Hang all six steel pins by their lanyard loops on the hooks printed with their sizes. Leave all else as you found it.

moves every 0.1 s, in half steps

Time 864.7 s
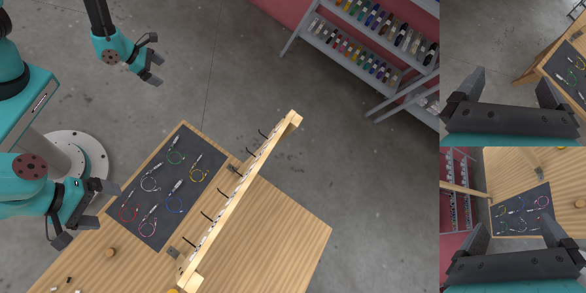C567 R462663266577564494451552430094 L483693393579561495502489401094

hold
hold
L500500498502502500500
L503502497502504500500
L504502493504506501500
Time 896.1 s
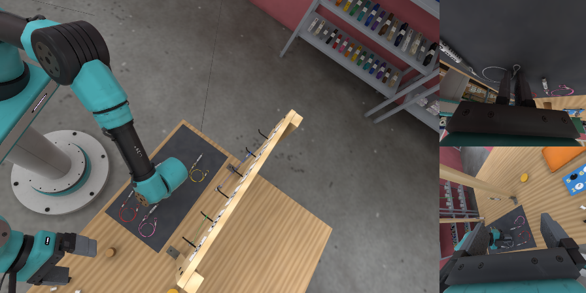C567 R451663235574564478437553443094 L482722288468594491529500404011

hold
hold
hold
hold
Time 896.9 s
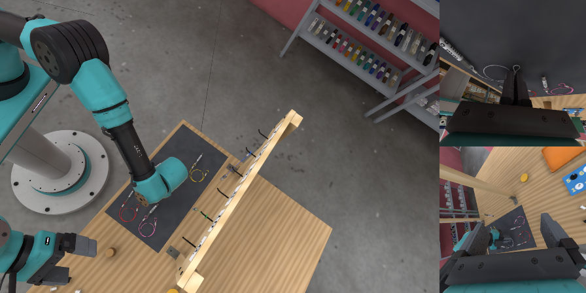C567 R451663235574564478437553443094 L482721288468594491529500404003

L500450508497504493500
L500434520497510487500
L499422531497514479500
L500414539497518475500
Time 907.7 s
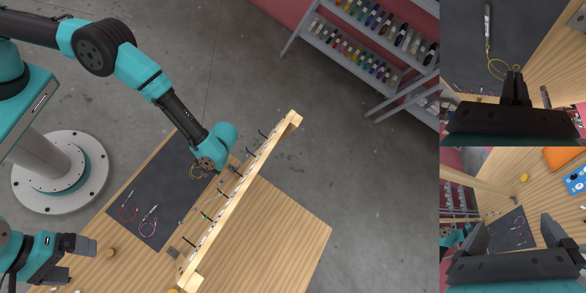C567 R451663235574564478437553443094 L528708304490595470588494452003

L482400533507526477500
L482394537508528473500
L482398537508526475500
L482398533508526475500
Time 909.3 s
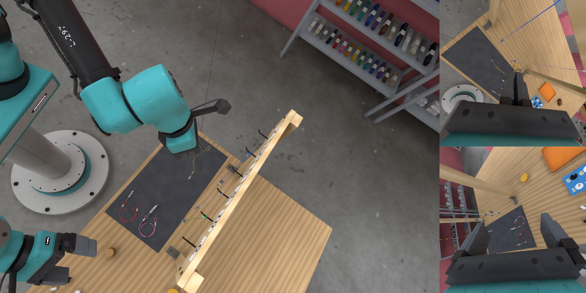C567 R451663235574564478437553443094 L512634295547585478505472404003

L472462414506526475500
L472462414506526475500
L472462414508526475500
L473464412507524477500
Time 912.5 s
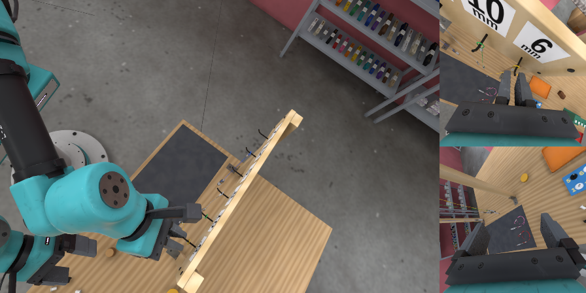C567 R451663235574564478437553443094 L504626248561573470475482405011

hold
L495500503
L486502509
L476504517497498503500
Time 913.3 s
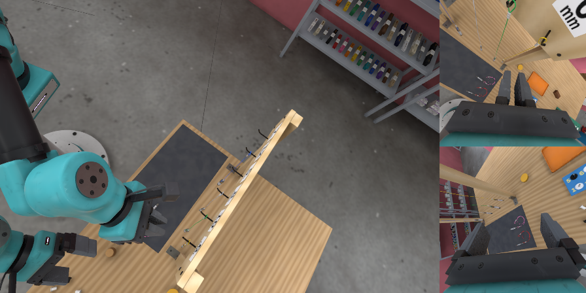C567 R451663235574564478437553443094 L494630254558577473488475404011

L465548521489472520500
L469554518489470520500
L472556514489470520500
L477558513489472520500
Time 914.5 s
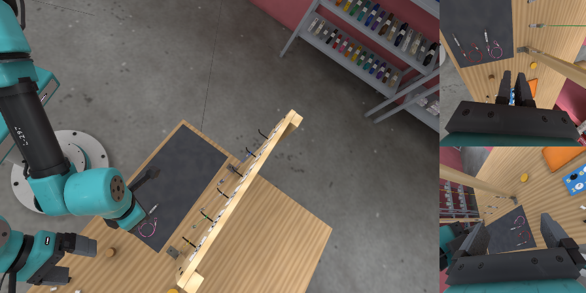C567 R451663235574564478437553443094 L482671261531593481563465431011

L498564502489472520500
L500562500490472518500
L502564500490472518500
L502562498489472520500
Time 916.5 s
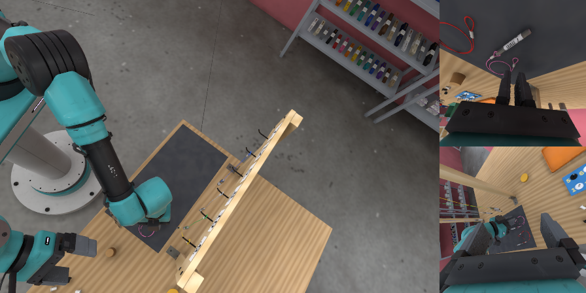C567 R451663235574564478437553443094 L488716258501594465600500503011

L500516492502498500500
L499530485502496500500
L499530487
L502518492
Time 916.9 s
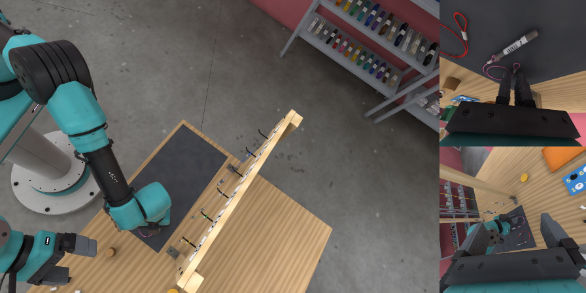C567 R451663235574564478437553443094 L488721256501594466600500504011

L501510496
hold
hold
L500500500500500500489
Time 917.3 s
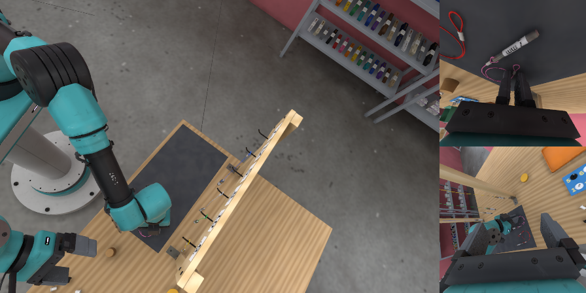C567 R451663235574564478437553443094 L488722256501594466600500505011

hold
hold
hold
hold
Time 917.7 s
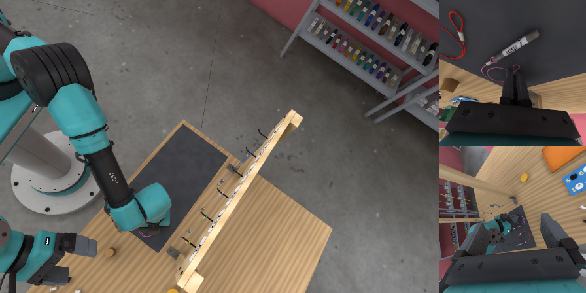C567 R451663235574564478437553443094 L488722256501594466600500505003

hold
hold
L500486500
L500468502500502498500
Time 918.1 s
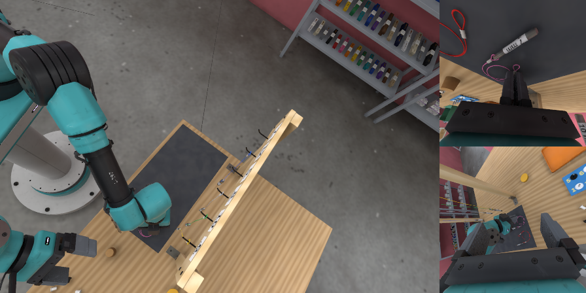C567 R451663235574564478437553443094 L488720256502594466600500504003

L497446505503508495500
L494428509507514489500
L491414512510522484500
L490408518511528480500
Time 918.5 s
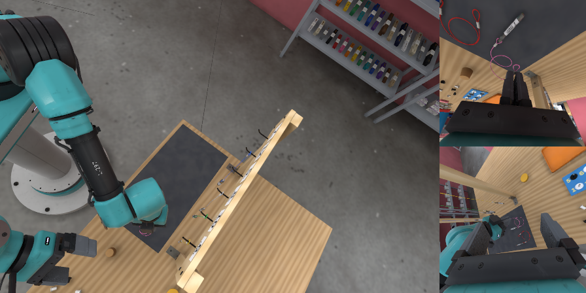C567 R451663235574564478437553443094 L487703258507595470599490491003

L489404520511530480500
L489404520513530480500
L489404520513530480500
L489404520513530478500
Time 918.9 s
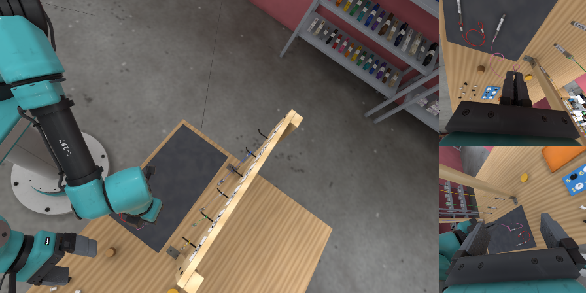C567 R451663235574564478437553443094 L485685262514596476593479470003

L491404521513528478500
L492406517513530480500
L493404515513530480500
L493406513513530478500
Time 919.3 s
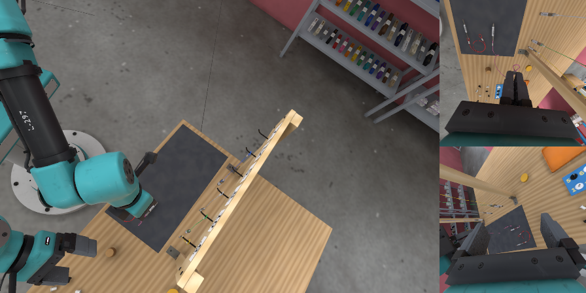C567 R451663235574564478437553443094 L483661266526595481577468445003

L495404511511530478500
L500406510511528480500
L515404516513528478500
L535414526513530478500
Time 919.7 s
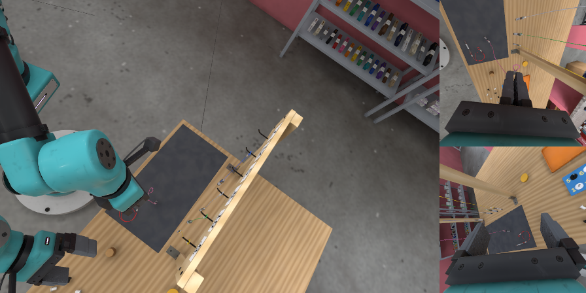C567 R451663235574564478437553443094 L485640270537591483557463427003

L558436542513530480500
L578458556511530480500
L587470560511530478500
L585470560511528478500
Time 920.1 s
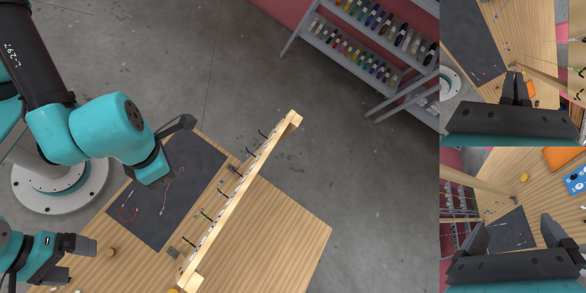C567 R451663235574564478437553443094 L499631280546587481535463414003

L585470560513528480500
L587470560513530480500
L587470560511530478500
L587468560511530478500
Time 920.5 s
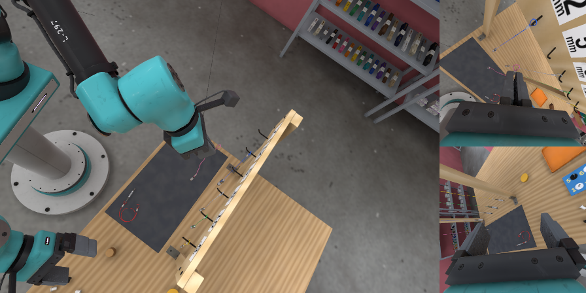C567 R451663235574564478437553443094 L520624296556580477506469405003

L587470560511528478500
L585476558511528478500
L569484548510524482500
L550494534507518487500
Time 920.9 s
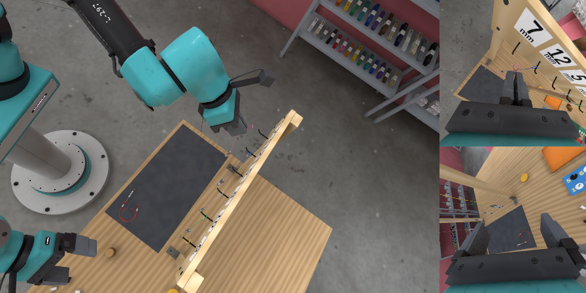C567 R451663235574564478437553443094 L537619307561574472483477404003

L527498518504510491500
hold
hold
hold
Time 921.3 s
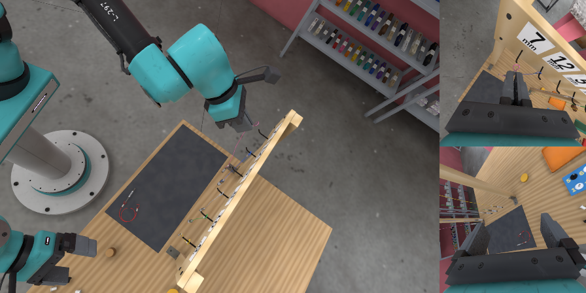C567 R451663235574564478437553443094 L539619309563572471480479404003

hold
hold
hold
hold
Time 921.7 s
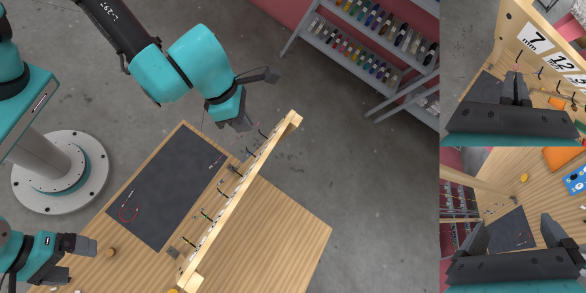C567 R451663235574564478437553443094 L539619309563572471480479404003

L510508494
L517518489
L517524489
L512520490
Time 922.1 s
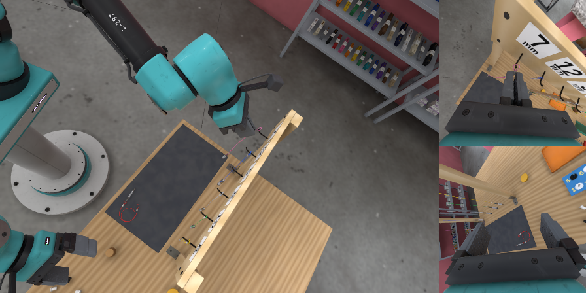C567 R451663235574564478437553443094 L542623307563572471480479404003

L513520489
L515516489
L510510494
hold
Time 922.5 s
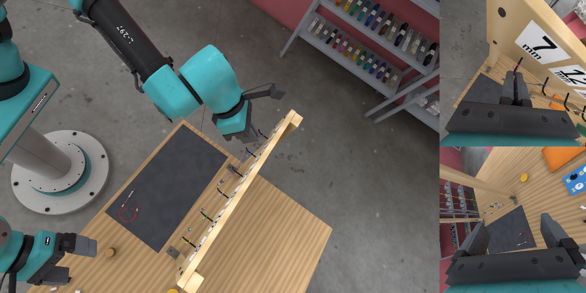C567 R451663235574564478437553443094 L544626305563572471480479404003

hold
hold
hold
hold
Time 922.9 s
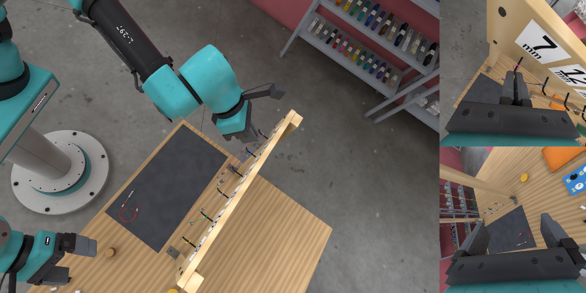C567 R451663235574564478437553443094 L544626305563572471480479404003

L500500500500502500510
L500500500500502500508
hold
hold
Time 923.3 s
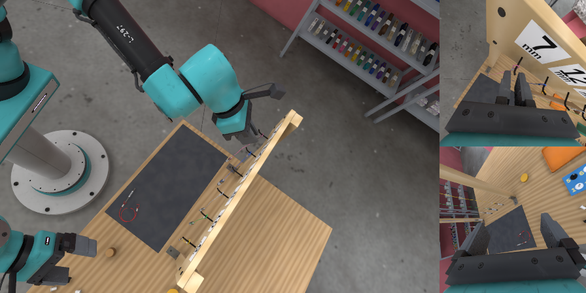C567 R451663235574564478437553443094 L544626305563572470479479405011

L495500503
L483502511
L466506515500496502500
L447514517496490507500
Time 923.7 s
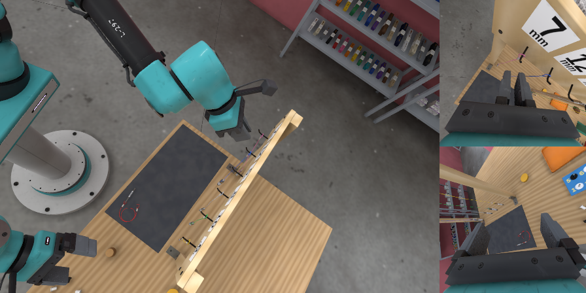C567 R451663235574564478437553443094 L539627307562573471482478404011

L431524513493484513500
L423534507492478519500
L418542498491474521500
L420548492489472522500
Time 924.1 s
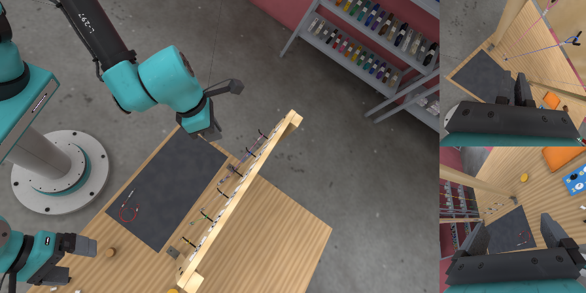C567 R451663235574564478437553443094 L522635308557579476502470405011

L423550489489472522500
L425554485491472523500
L429554480491474523500
L429556478491472523500
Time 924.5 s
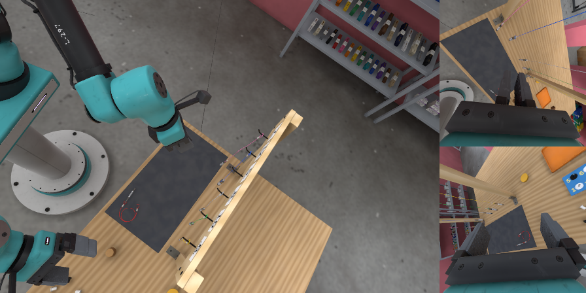C567 R451663235574564478437553443094 L505647304547586481527465410011

L431558477491472521500
L434560475489472520500
L438560474489474522500
L441562472491474523500
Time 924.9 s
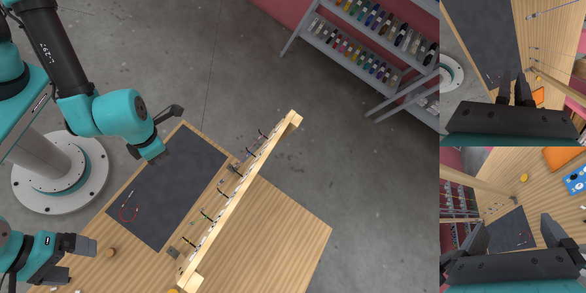C567 R451663235574564478437553443094 L491660298537591483551465421011

L441564470491472523500
L443564469489472522500
L448566468489474522500
L452568467489474520500
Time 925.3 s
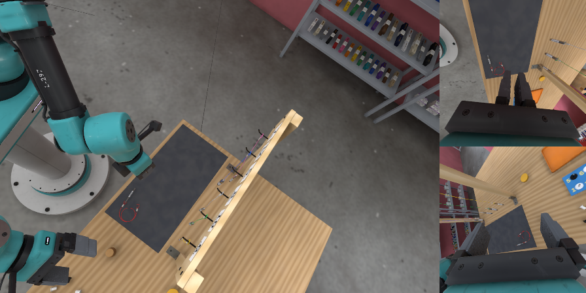C567 R451663235574564478437553443094 L479674291525595482571469437011

L453570465491474521500
L457572464491472523500
L463572463489472522500
L469576462489472520500
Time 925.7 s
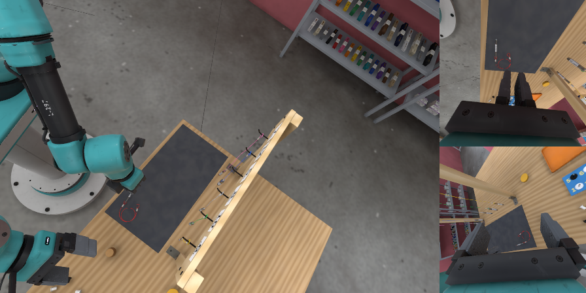C567 R451663235574564478437553443094 L470690283514597478587478456011

L476576462489474520500
L484578460489474520500
L495576460489472520500
L509572461489472522500
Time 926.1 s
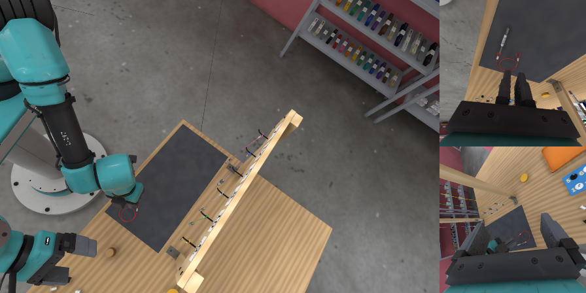C567 R451663235574564478437553443094 L468707274504596473597490477011

L517558469489476520500
L519544478492480517500
L518526485495484511500
L510512494497492505500
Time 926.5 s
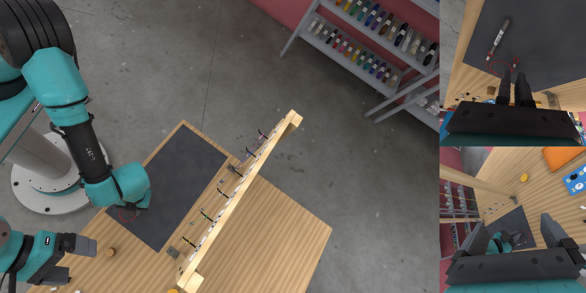C567 R451663235574564478437553443094 L472716270497595468600500491011

L502502498
hold
hold
hold
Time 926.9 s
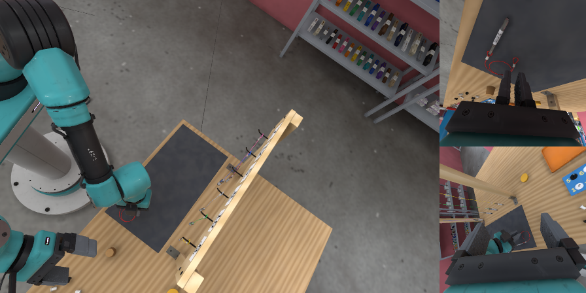C567 R451663235574564478437553443094 L472716270497594467600500491011

hold
L501516494502498500500
L501532488502494500500
L499532487
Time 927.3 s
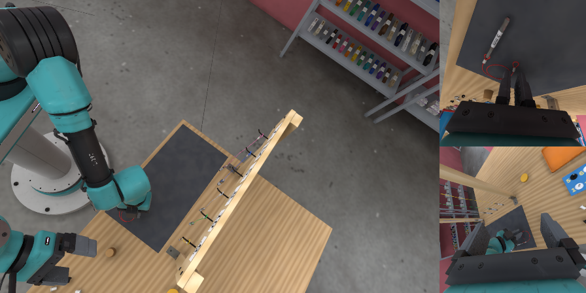C567 R451663235574564478437553443094 L472720268498595468600500494011

L500520492
hold
hold
L500500500500500500489
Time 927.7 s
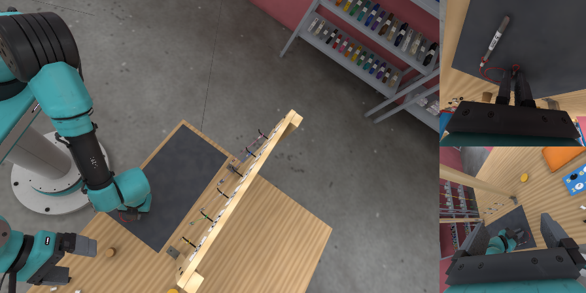C567 R451663235574564478437553443094 L472722267498595468600500494010

hold
hold
hold
hold
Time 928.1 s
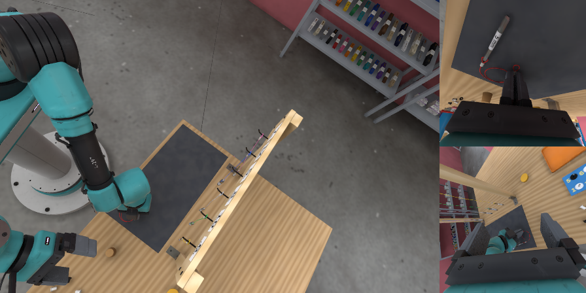C567 R451663235574564478437553443094 L472722267498595468600500494003

hold
hold
L500488500
L500470500
